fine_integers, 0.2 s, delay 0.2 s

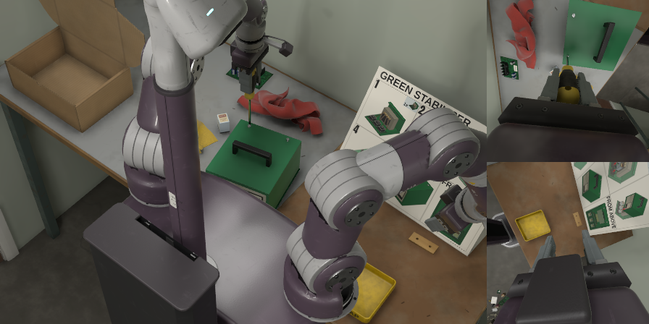R 428 -250 1099, 27 42 -87, 96 -19 21, 54. L 493 314 1095, 2 0 -100, -98 -17 -2, 33. Base. Camera -528 -502 2313, 50 41 -76, 63 -77 0
42833,-25013,109946,-21901,-19018,-7438,5411,49264,31418,109452,-23966,20123,-160,3307,0,0,0

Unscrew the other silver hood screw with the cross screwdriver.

42817,-25024,109944,-21900,-19016,-7442,5411,48977,31585,109463,-12196,28851,-97,0,-1,-12,-1
